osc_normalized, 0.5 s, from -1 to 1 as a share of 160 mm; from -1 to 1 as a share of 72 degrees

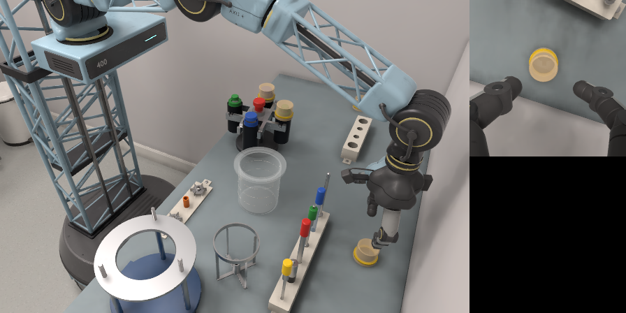R 977 -78 117, -2 1 -100, -39 92 2, 62, tips 0 -43 176, 30 124 158, 0 42 178, -30 124 157. Base. Camera 977 -676 746, -39 65 -65, 86 51 0

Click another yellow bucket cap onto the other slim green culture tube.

[0.013, -0.012, -0.164, 0.001, 0.000, 0.018, 0.19, 0.000, 0.000, 0.000, 0.000, 0.000, 0.000, 0.000, 0.000, 0.000, 0.000, 0.000, 0.000, 0.000, 0.000, 0.000]
